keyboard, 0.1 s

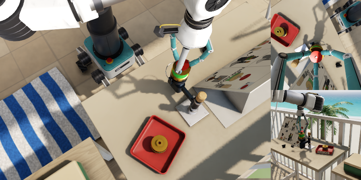R 119 593 320, 0 100 0, 44 0 90, 34, tips 0 -23 199, 21 12 199, -21 12 199. Camera 796, -4 93 37, 100 4 0

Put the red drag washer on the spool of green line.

> f2 x15
